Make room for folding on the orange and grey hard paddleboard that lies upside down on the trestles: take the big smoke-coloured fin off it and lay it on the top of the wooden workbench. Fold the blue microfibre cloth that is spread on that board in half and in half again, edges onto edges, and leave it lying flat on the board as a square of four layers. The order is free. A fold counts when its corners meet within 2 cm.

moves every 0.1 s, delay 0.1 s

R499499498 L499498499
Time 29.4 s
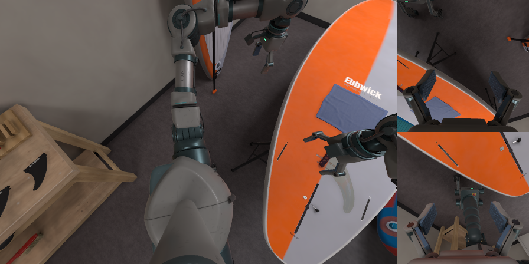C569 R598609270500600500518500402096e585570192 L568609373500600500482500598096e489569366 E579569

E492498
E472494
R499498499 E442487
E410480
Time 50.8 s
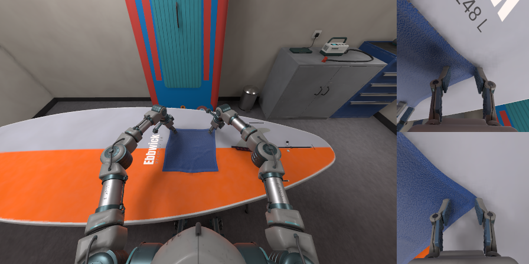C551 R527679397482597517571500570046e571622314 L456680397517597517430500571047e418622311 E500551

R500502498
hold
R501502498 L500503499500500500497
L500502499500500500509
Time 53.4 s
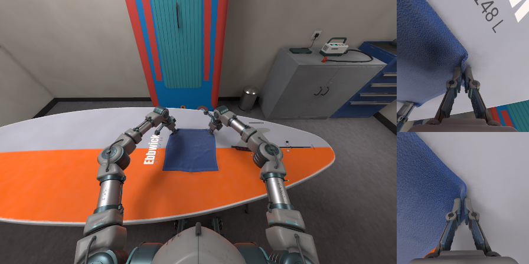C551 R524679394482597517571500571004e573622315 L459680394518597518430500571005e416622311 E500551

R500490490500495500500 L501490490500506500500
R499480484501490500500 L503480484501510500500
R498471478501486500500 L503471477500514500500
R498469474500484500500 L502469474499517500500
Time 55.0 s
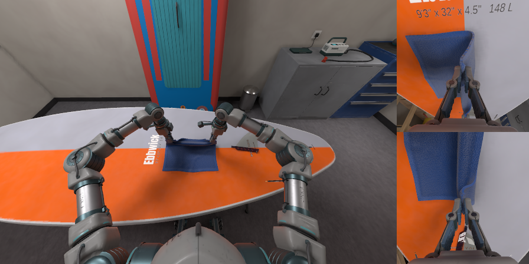C551 R522657359484599499489499599004e592612309 L461658359516599499513499599005e397613301 E500551

R501514477500484497500 L501514477501516504500
R500510483500488498500e501503500 L501511483501512503500
R500506488500492498500 L500506489500508502500e500501500
L500502494
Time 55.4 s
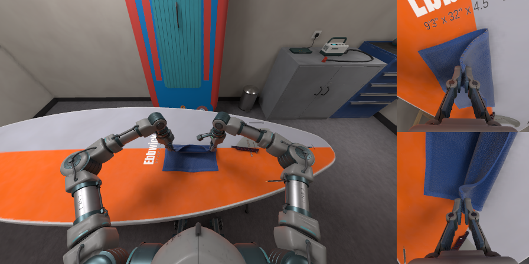C551 R522663350489599497467500594004e594614308 L461664350510599497535499594005e394615299 E500551

R501499498500499500500
hold
R500499499
hold
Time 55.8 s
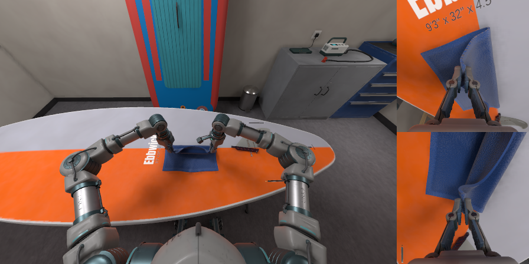C551 R522664349490599496464500593004e595614308 L461665348509599496538500593005e394615299 E500551

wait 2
R500499500 L501499500
hold
L500499499500501500500
hold
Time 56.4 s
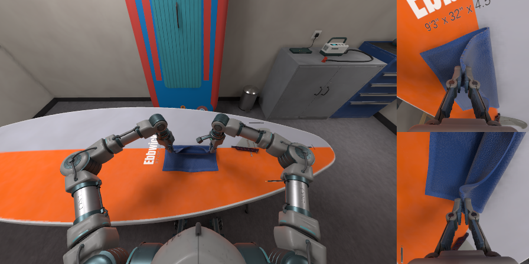C551 R522664349490599496464500593004e594614308 L461665349509599496538500593005e394615300 E500551

hold
R501501496501496499500 L501500495501503501500
R502503492502493498500 L501503490501507502500
R502505487502489496500 L500506485502511504500
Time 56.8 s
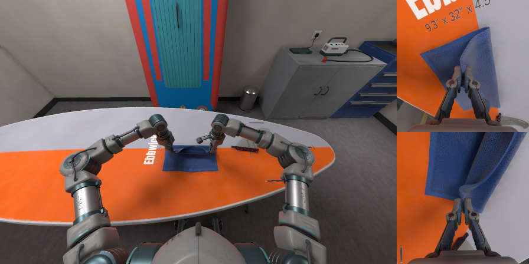C551 R522665349491600497462500592004e594614308 L461666348509600496540500592005e394615299 E500551

R501507483502486495500 L500508481503514505500
R501509482502484495500 L500510480503514505500
R501511483502485496500 L500511481502514504500
R501512484502487498500 L501512482501513502500
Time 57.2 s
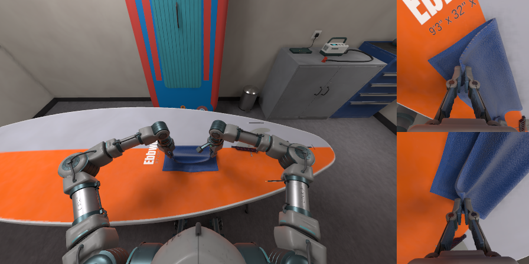C551 R522668342498600499444500583004e595615308 L461670341502600499556499583005e392616298 E500551

R501513485501489500500 L501513484500511501500
R501511488500492500500 L500511488500508501500
R500508491499494500500 L500508491500506500500
R500503495
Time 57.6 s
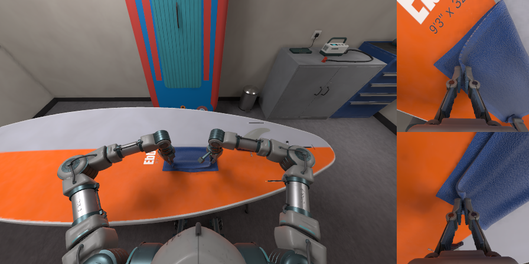C551 R522674337500600501431500573004e597618307 L461676335500600500569500572005e390619297 E500551

hold
L501498499
hold
R501499499501500500510 L500499499500500500510
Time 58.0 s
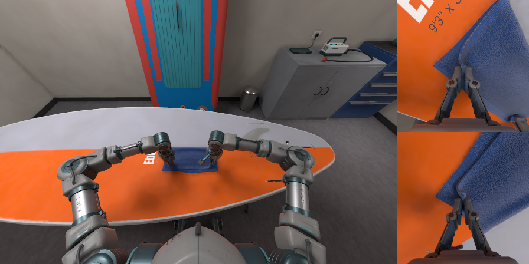C551 R522675336500600500430500571004e597618307 L461677333500600500571500570005e390619296 E500551

R501499498501500500505 L499499498500500500505
R502498497500500500514 L498498497500500500512
R504498495 L497497496
R506498494500500500524 L496497495500500500520
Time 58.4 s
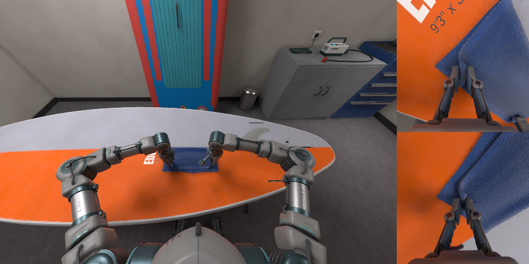C551 R523675335500600500430500571013e597618307 L460677333500600500571500570020e389620296 E500551

R506498494 L495498494e496497497
R505497494500500500512 L495498493500500500514
R505495494 L496495494
R506492494e503493498 L496491494
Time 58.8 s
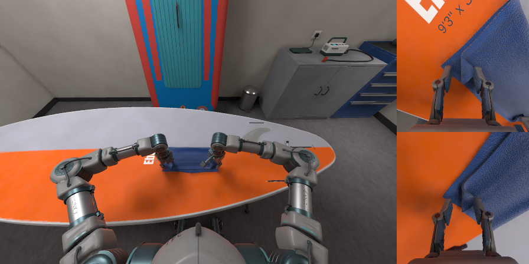C551 R525674332500600500430500571044e600618305 L458676330500600500571500570044e387618294 E500551

R506485494 L496484494
R505478495 L496478495
R503479496 L497479496500500501500
R503484496 L498484497
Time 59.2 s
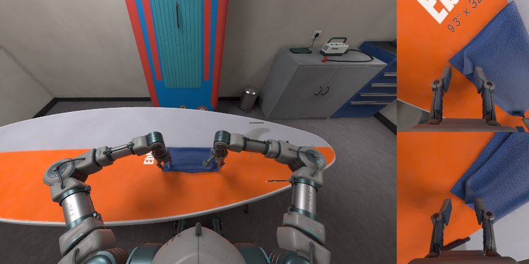C551 R527668331500600501430499571044e602614304 L456669329500600500571500570044e384616292 E500551

R502491498 L499491498
hold
hold
R504498501500502500500 L501499500500503500500
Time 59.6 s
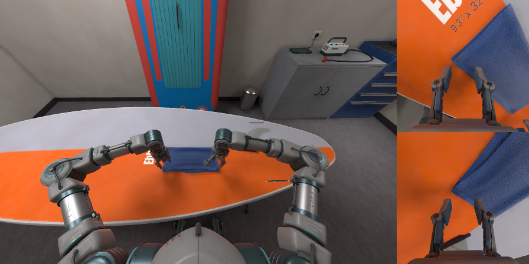C551 R527665330500600500430500571044e603613304 L455666328500600500571500570044e384614292 E500551

R510496504500505500497 L501500502500506499500
R517493509500510500500 L500500505501509498500
R523492512500513500500 L499501508501513498500
R527492514500516500500 L499502510501515498500
